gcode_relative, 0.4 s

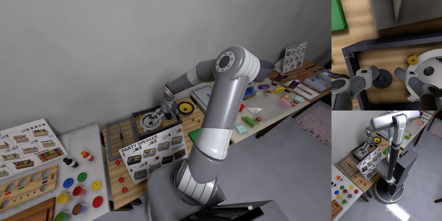R 528 -71 194, 0 -1 -100, 12 99 -1, 31, tips 0 -28 176, 30 125 157, 0 26 178, -30 125 156. Base. Camera 13 132 940, 61 -21 -77, -32 -95 0

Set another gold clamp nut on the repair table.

G91 G1 X-6.7 Y58.7 Z-6.7 A-0.2 B0.0 C-5.8 S30.5
